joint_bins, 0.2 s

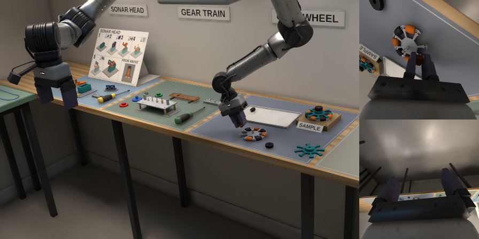R joints 59 6 -52 63 47 -102 41, 630 -55 1204, 0 0 -100, 0 -100 0, 94. L joints -42 4 -46 92 -39 -82 69, -64 69 874, -7 37 -93, 19 -91 -38, 17. Torso joints 730. Base. Camera 1293 938 1600, -69 -60 -39, -61 78 -11

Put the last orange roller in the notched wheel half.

128 128 128 128 128 128 128 255 133 125 130 114 129 136 132 32 128 128 128 128
